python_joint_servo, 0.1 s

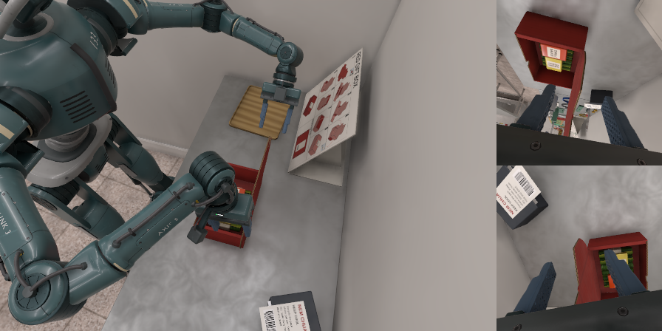R joints 79 38 -71 98 74 -98 -37, 513 -172 1010, 17 0 -99, -98 -3 -17, 64. L joints 67 50 -68 79 114 -73 -68, 529 193 964, 0 -68 -73, 100 1 -1, 60. Torso joints 418. Base. Camera 595 -441 1658, -12 56 -82, 96 27 5
right.servo_j([1.371, 0.671, -1.231, 1.704, 1.299, -1.702, -0.637])
right.gripper.move(0.064)
left.servo_j([1.169, 0.864, -1.185, 1.386, 1.989, -1.273, -1.183])
left.gripper.move(0.060)
torso.move(0.418)
base.move(0.000, 0.000, 0.000)

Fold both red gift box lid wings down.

right.servo_j([1.411, 0.512, -1.240, 1.536, 1.320, -1.747, -0.632])
left.servo_j([1.163, 0.831, -1.213, 1.383, 1.978, -1.233, -1.170])
